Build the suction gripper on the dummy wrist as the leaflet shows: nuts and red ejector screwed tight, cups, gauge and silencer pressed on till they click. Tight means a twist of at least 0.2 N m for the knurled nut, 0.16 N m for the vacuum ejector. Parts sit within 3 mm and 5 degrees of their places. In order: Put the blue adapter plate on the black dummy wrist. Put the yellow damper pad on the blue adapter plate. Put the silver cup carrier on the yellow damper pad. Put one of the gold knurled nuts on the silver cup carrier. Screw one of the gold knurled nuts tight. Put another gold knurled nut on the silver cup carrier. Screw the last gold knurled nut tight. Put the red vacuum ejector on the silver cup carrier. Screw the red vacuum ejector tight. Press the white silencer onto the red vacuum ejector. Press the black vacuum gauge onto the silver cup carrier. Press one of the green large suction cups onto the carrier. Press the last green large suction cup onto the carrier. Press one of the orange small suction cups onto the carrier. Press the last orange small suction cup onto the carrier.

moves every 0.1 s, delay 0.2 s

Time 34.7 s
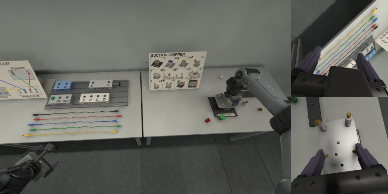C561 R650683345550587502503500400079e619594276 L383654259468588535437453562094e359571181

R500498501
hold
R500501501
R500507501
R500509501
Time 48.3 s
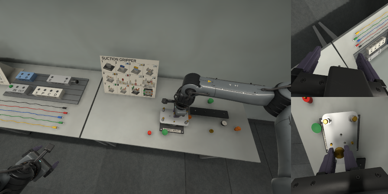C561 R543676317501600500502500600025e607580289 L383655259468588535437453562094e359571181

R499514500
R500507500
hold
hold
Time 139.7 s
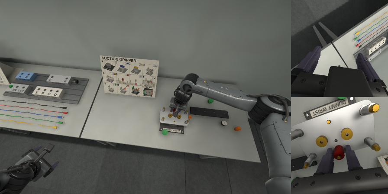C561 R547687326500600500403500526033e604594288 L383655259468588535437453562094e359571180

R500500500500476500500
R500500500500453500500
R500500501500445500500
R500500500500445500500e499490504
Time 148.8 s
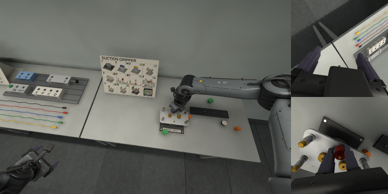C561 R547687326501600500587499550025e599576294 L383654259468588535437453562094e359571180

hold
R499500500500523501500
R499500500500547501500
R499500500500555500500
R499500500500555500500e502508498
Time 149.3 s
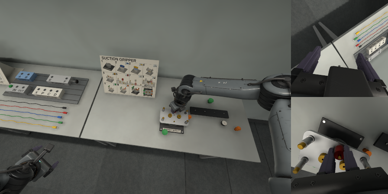C561 R547687326500600500596500528025e600578294 L383654259468588535437453562094e359571180

R499500500500555501500
R499500500500555501500
R499500500500556500500
R499500500500556500500
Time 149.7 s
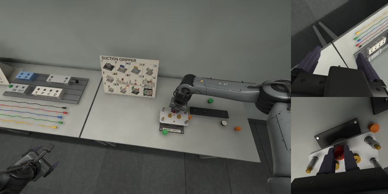C561 R547687326500600500585500447025e601582292 L383654259468588535437453562094e359571180

R499500500500555500500e503506497
R499500501500555500500
R499500501500555500500
R499500501501556500500
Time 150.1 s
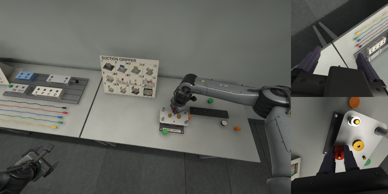C561 R547687326500600500527500404025e602585291 L383654259468588535437453562094e359571180

R499500501501556500500
R499500501500555500500e501508497
R499500501500556500500
R499500501501553500500
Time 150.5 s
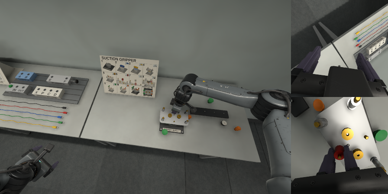C561 R547687326500600500438500422025e603590289 L383654259468588535437453562094e359571180

R500500500500533500500
hold
R500500499500502500500
hold
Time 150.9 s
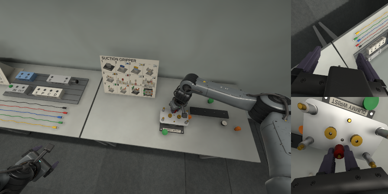C561 R547687327500600500404500471025e603593288 L383654259468588535437453562094e359571180

R500500499500503500500
R500500499500517500500e501499500
R500500499500529500500
R500500500500522500500
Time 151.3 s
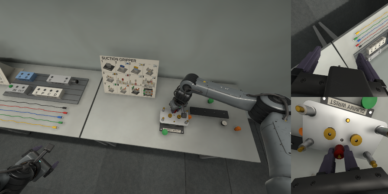C561 R547687327500600500403500476025e604593288 L383654259468588535437453562094e359572180

hold
hold
hold
R499500500500515500500
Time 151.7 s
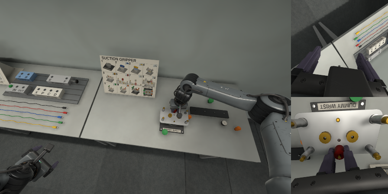C561 R547687326500600500400500500025e604593288 L383654259468588535437453562094e359571180

R500500500500527500500
R499500500500520500500
R499500500500508500500
hold
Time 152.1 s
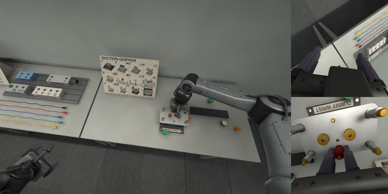C561 R547687326500600500403500523025e604595288 L383654259468588535437453562094e359571180

hold
R499500500500501501510
R499500500500501501508
hold
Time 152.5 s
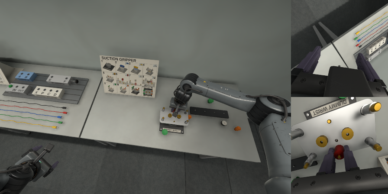C561 R547687326500600500403500526025e604595287 L383654259468588535437453562094e359571180

hold
hold
hold
hold
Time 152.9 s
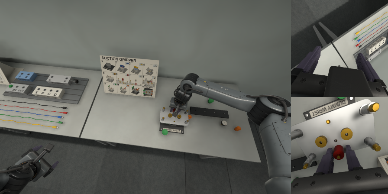C561 R547687327500600500403500526033e604595287 L383654259468588535437453562094e359571180

hold
R500490500
R501480501501497499503e503483504
R506478508503483499500e504473506
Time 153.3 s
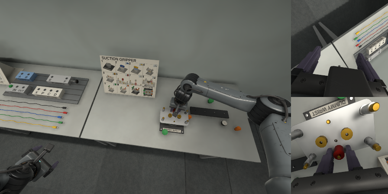C561 R547685326500600500404500526033e604594287 L383654259468588535437453562094e359571180

R511483515505468498500e508475502
R514489519507458497500e509482499
R514494522508452495500
R515497523508450493500
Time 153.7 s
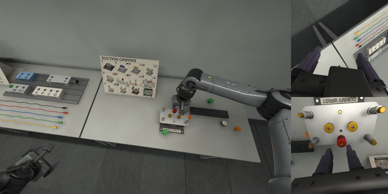C561 R550678331501600506400501493036e606586289 L383655259468588535437453562094e359571180

R515498523508451491500
R515499523508451489500
R515500523508451488500
R515500523507452486500
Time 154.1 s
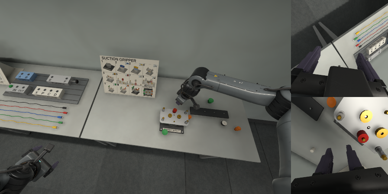C561 R558677342503598521440519422036e610581287 L383654259468588535437453562094e359571180

R515501522507452484500
R515502523507452483500
R516504524507453482500e501492500
R515506525506454480500
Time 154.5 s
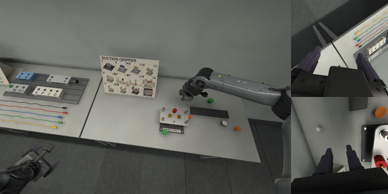C561 R565678352505594534512533407036e612579286 L383654259468588535437453562094e359571180

R514509527506454478500
R515514528506455477500
R516520530506457476500
R515530532505462477500
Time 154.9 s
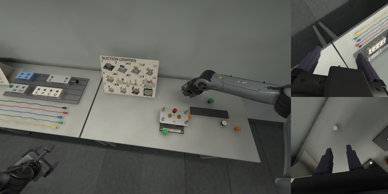C561 R571682364507588546577524442036e610577288 L383655259468588535437453562094e359571180

R512537532504469480500e476526509
R507533524503481488500e480528505
R504525513502492495500
R502514506
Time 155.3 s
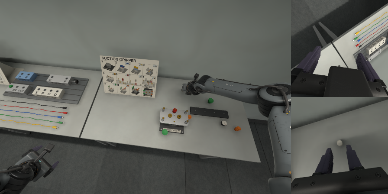C561 R577694376508584554598502482036e603583291 L383654259468588535437453562094e359571181

R500507502
hold
R500501500500500500500
hold
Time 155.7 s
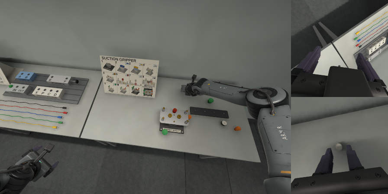C561 R577699379508583555599500486036e598589292 L383654259468588535437453562094e359571180

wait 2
R499508504
R499516508
R498520509
R500518511
R501514509
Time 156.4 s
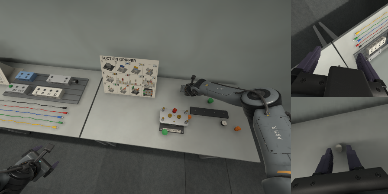C561 R577704381508583555599500485036e593595293 L383654259468588535437453562094e359571180

R501508506
R501504503
R500501501
hold
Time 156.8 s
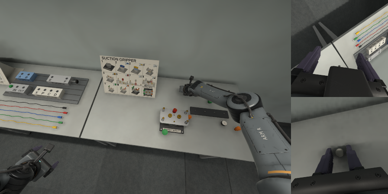C561 R577709384508583555599500486036e588600293 L383654259468588535437453562094e359571181

R501500500500500500464
R501500500
hold
hold
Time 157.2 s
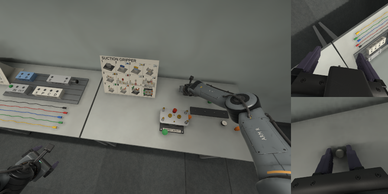C561 R578709384508583555599500486036e587600293 L383654259468588535437453562094e359571180

hold
hold
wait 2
R499491494
R498482487
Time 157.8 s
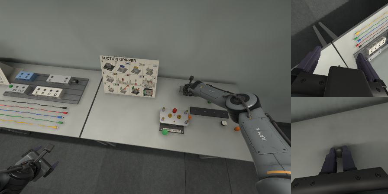C561 R578710384508583555599500486019e587600293 L383654259468588535437453562094e359571180

R494474479500498500500
R488471470499496500500
R481469461499494500500
R476469456500492500500e536478485
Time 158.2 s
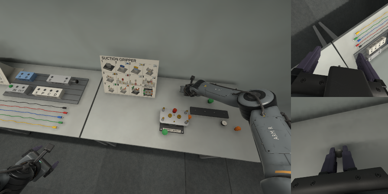C561 R575701377507583556599500487019e600588291 L383655259468588535437453562094e359572180

R474469454500491500500
R473469453499490500500
R472469453499490501500
R471472452500490501500
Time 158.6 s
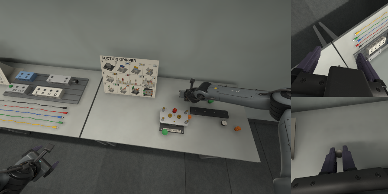C561 R566689360502583556600499497019e612581286 L383655259468588535437453562094e359572180

R471476451500490500500
R472480453500491500500
R479492465500493500500e501496499
R487503478499495500500e498500502
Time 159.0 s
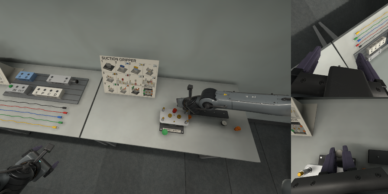C561 R554676339493583556599500513019e620576280 L383655259468588535437453562094e359571180

R493505490
R497504495500499500500
hold
hold
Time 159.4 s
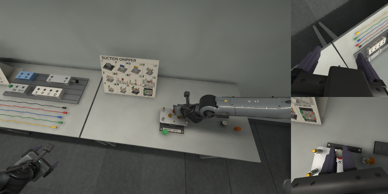C561 R547675328489583555598500520019e621575280 L383654259468588535437453562094e359571180

hold
R500502500
R500505499
R500505499
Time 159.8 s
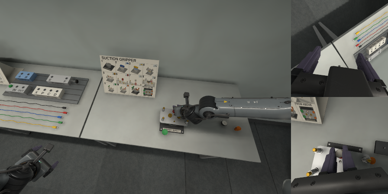C561 R547675328488583555598500520019e620575280 L383654259468588535437453562094e359571180

R500503500
R500503500
R500503500
R500503500
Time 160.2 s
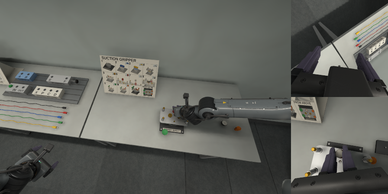C561 R547677328488583555598500520019e620576280 L383654259468588535437453562094e359571180

R500504500
hold
hold
hold
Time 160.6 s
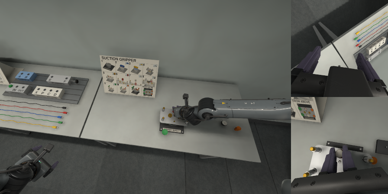C561 R547678328489583555598500520019e620577280 L383654259468588535437453562094e359571180

R500503500
R500507500
R500509500
R500512500
R500512500
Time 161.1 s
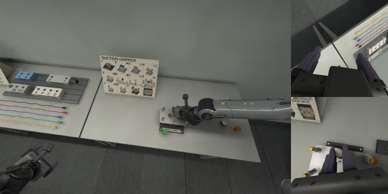C561 R547679328488583555598500520019e620577280 L383654259468588535437453562094e359571180

hold
hold
R500506500
R500502500
R500500500
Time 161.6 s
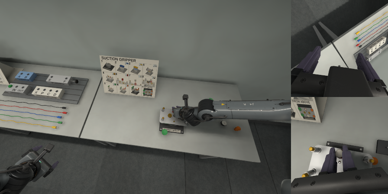C561 R547679328488582556598500520018e620578280 L383654259468588535437453562094e359572180

R499498500
hold
hold
R500498500500500500512
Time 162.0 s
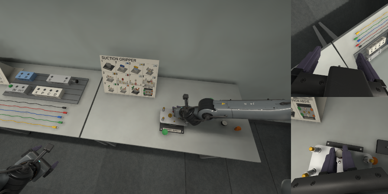C561 R547679328489583555598500520018e620577280 L383654259468588535437453562094e359571180

hold
hold
hold
hold
hold
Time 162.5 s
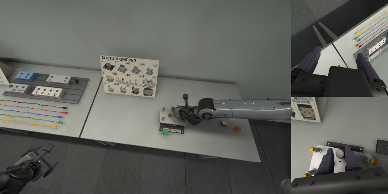C561 R547678328489583555598500520030e620577280 L383654259468588535437453562094e359571180

R500500500
R500499499
R501492495
R504484489500500500523
R513483486500503500500
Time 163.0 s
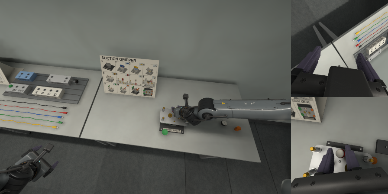C561 R547678327489583555598500520030e620577280 L383654259468588535437453562094e359571180

R524487484499508500500e517492484
R540496484499514500500e521495477
R554505486499519500500
R561513487498521500500
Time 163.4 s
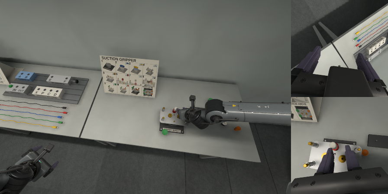C561 R558672320495583555600500509030e629574272 L383654259468588535437453562094e359571180

R561515488498521500500
R560516489499521500500
R560517489499521500500
R560517489498521500500
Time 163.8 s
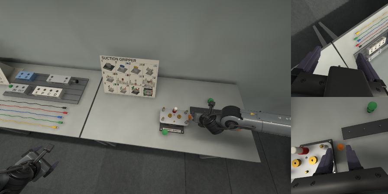C561 R584678314512585552597501477049e638575257 L383654259468588535437453562094e359572180

R559517490498521500500
R559519491499521500500
R558521491499521500500
R556522492499520501500
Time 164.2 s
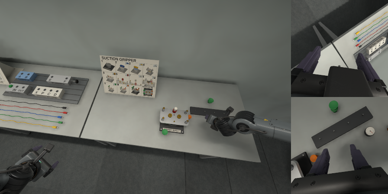C561 R610686310527586544585500447053e643575247 L383654259468588535437453562094e359571180

R551522494499517501500
R538520498499512500500
R522515501500506500500
R510509502500503500500
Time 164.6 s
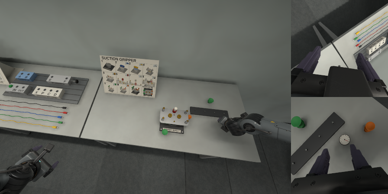C561 R631694307536587535570500429053e643576245 L383654259468588535437453562094e359571180

R504505500
R501502500
hold
hold
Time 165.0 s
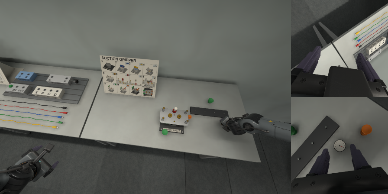C561 R635698307537587533567500426053e642577248 L383654259468588535437453562094e359571180

R503508503
R506516506
R507518508
R507517507
R506514506e495509507
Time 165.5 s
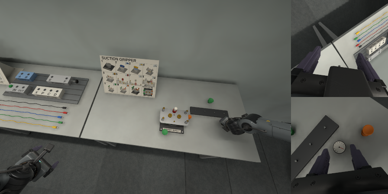C561 R637703309537587533567500426053e640579252 L383654259468588535437453562094e359571180

R504509503e498508501
R502505501e499505500
Re499502501
hold
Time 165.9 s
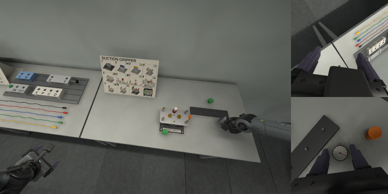C561 R639708311537587533567500426053e639582254 L383654259468588535437453562094e359571180

R500499500500500500460
R500500500500500500460
R501500500500500500460
hold
R500500500500500500460
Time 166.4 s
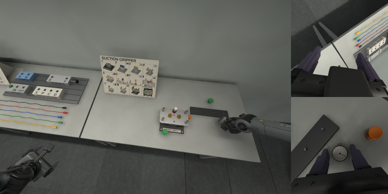C561 R639708311537587533567500426053e639583254 L383655259468588535437453562094e359571180

R500500500500500500463
hold
hold
hold
hold
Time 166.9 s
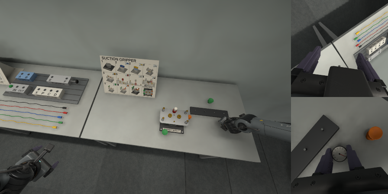C561 R639708311537587533567500426036e639583254 L383655259468588535437453562094e359571180

hold
R496491497
R491481493
R486472489500499500500
R479466487500498500500
R469462489500496500500
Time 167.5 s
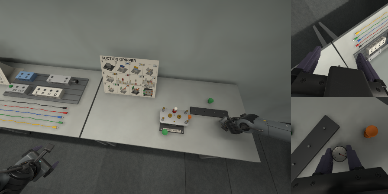C561 R635701308537587534567500426036e642579249 L383655259468588535437453562094e359571180

R460462491500494500500
R452465494500492500500
R447469496499490500500
R443474500499488500500
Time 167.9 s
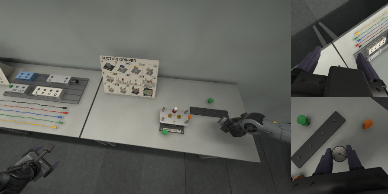C561 R622686304534587536572500431036e644575243 L383655259468588535437453562094e359571180

R442479502500487500500
R441482504500486500500e481505540
R440485505500486500500e474505547
R440486507500486499500
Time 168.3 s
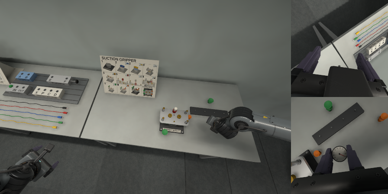C561 R593674305525587543585500448036e639576255 L383654259468588535437453562094e359571181

R438490506499485500500
R437495506500485500500e456506549
R438500506500485500500e448495550
R443510506500486500500e448494542
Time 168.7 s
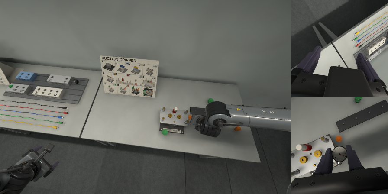C561 R567670308516587547595500468036e624580276 L383655259468588535437453562094e359571181

R451519505500488500500
R469523502500493500500
R486521500500497501500e492516501
R496514500e502513496
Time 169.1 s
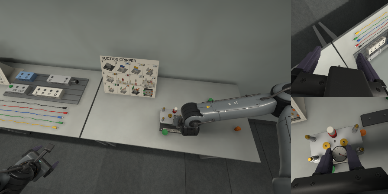C561 R546677310508587549599499485036e605581290 L382654259468588535437453562094e359571181

R500507500500499500500
hold
R500500500
hold
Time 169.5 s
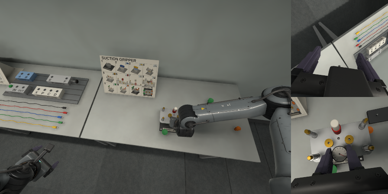C561 R545681310507587550599500486036e605584290 L383654259468588535437453562094e359571180

hold
R500503500
R500505500
R500504499
R501503499
R501503500
